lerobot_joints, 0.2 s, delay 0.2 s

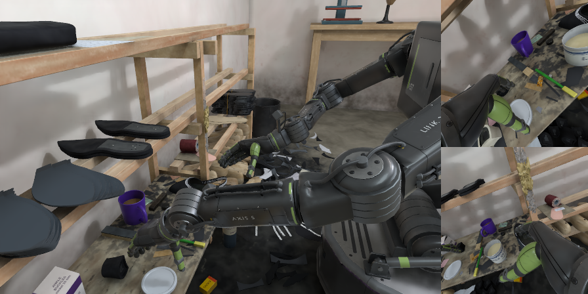R joints 52 22 -85 94 -7 -55 145, 548 55 443, 38 72 -58, 88 -47 -1, 96, tips 15 -10 123, 21 104 124, 4 104 125, -13 105 122, -28 103 103. L joints 57 38 -65 41 88 -37 -24, 646 369 358, 2 -4 -100, -97 25 -3, 96, tips 15 9 124, 21 -100 126, 4 -103 125, -13 -103 122, -28 -102 103. Torso joints 17. Camera 366 800 871, 27 -87 -42, -96 -29 -1
{"right_j1.pos": 51.8, "right_j2.pos": 21.7, "right_j3.pos": -84.8, "right_j4.pos": 94.5, "right_j5.pos": -6.5, "right_j6.pos": -55.1, "right_j7.pos": 144.7, "right_grip.pos": 100, "right_thumb_x.pos": 14.7, "right_thumb_y.pos": -10.2, "right_thumb_z.pos": 123.3, "right_index_x.pos": 21.1, "right_index_y.pos": 104.3, "right_index_z.pos": 124.4, "right_middle_x.pos": 4.1, "right_middle_y.pos": 104.4, "right_middle_z.pos": 125.1, "right_ring_x.pos": -12.5, "right_ring_y.pos": 104.8, "right_ring_z.pos": 122.1, "right_little_x.pos": -27.7, "right_little_y.pos": 103.1, "right_little_z.pos": 102.9, "left_j1.pos": 57.5, "left_j2.pos": 37.7, "left_j3.pos": -65.2, "left_j4.pos": 40.5, "left_j5.pos": 88.1, "left_j6.pos": -37.0, "left_j7.pos": -24.3, "left_grip.pos": 99, "left_thumb_x.pos": 15.2, "left_thumb_y.pos": 8.8, "left_thumb_z.pos": 124.1, "left_index_x.pos": 21.2, "left_index_y.pos": -100.2, "left_index_z.pos": 126.0, "left_middle_x.pos": 4.0, "left_middle_y.pos": -103.3, "left_middle_z.pos": 125.0, "left_ring_x.pos": -12.5, "left_ring_y.pos": -103.3, "left_ring_z.pos": 121.6, "left_little_x.pos": -28.3, "left_little_y.pos": -101.9, "left_little_z.pos": 103.1, "t1.pos": 17.0}

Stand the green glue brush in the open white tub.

{"right_j1.pos": 50.6, "right_j2.pos": 30.7, "right_j3.pos": -83.9, "right_j4.pos": 108.0, "right_j5.pos": -5.9, "right_j6.pos": -59.2, "right_j7.pos": 143.6, "right_grip.pos": 100, "right_thumb_x.pos": 14.8, "right_thumb_y.pos": -10.2, "right_thumb_z.pos": 123.3, "right_index_x.pos": 21.1, "right_index_y.pos": 104.2, "right_index_z.pos": 124.0, "right_middle_x.pos": 3.9, "right_middle_y.pos": 104.4, "right_middle_z.pos": 125.1, "right_ring_x.pos": -12.5, "right_ring_y.pos": 105.0, "right_ring_z.pos": 122.0, "right_little_x.pos": -27.7, "right_little_y.pos": 102.9, "right_little_z.pos": 103.8, "left_j1.pos": 58.9, "left_j2.pos": 35.1, "left_j3.pos": -61.5, "left_j4.pos": 36.8, "left_j5.pos": 93.5, "left_j6.pos": -44.0, "left_j7.pos": -47.3, "left_grip.pos": 100, "left_thumb_x.pos": 15.3, "left_thumb_y.pos": 8.5, "left_thumb_z.pos": 123.7, "left_index_x.pos": 21.3, "left_index_y.pos": -102.1, "left_index_z.pos": 125.2, "left_middle_x.pos": 4.0, "left_middle_y.pos": -103.9, "left_middle_z.pos": 125.0, "left_ring_x.pos": -12.4, "left_ring_y.pos": -102.8, "left_ring_z.pos": 121.5, "left_little_x.pos": -28.3, "left_little_y.pos": -102.4, "left_little_z.pos": 103.1, "t1.pos": 17.7}
